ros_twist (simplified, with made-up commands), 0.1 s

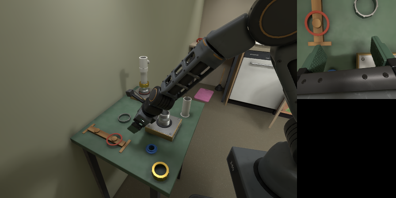R 556 -148 91, 57 -19 -80, -15 -98 13, 93. Camera 404 302 513, 18 -81 -55, -98 -21 -1

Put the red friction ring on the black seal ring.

twist: {linear: {x: 0.076, y: 0.054, z: -0.016}, angular: {x: -0.07, y: -0.30, z: -0.18}}
gripper: {position: 0.093}
